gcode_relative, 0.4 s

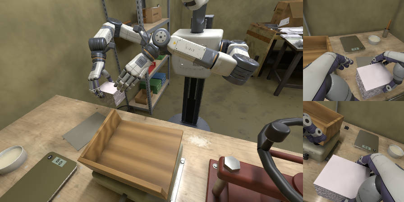R 588 -304 166, 0 35 -94, 100 0 0, 72, tips 14 4 124, 21 91 126, 4 92 125, -13 92 121, -28 88 109. L 562 -202 232, 0 -64 -77, -100 0 0, 96, tips 15 12 123, 21 -106 124, 4 -106 125, -13 -107 122, -28 -104 102. Base. Camera 991 157 519, -69 -38 -61, -43 90 -8

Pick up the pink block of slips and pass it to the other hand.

T1 G91 G1 X0.0 Y0.0 Z0.0 A0.0 B0.0 C0.0 S57.3
T1 M100 (thumb) 1.1 0.0 0.7
M100 (base) 3.4 -85.1 -0.4
